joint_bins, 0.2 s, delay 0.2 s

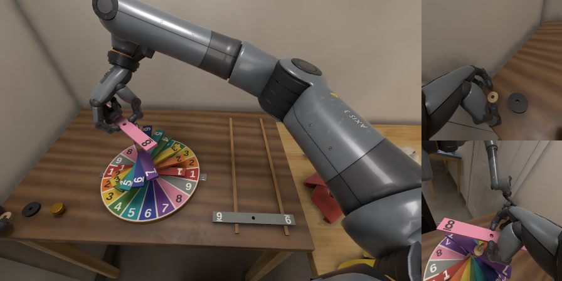R joints 89 23 -56 70 121 -90 -38, 503 112 218, -24 -13 -96, -38 93 -4, 12, tips 17 26 108, 26 65 110, 6 45 63, -14 43 57. L joints 79 121 -125 126 23 -29 120, 445 488 18, 19 -24 -95, -68 -73 5, 24, tips 17 -18 107, 26 -74 109, 6 -43 75, -13 -40 66. Torso joints 629. Base. Camera 128 -17 525, 67 -15 -72, -22 -98 0

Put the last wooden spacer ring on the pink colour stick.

125 130 127 132 127 130 128 0 128 128 128 128 128 128 128 128 128 128 128 128 127 124 124 124 118 131 139 63 128 128 128 128 128 128 128 128 128 128 128 128 128 128 128 128
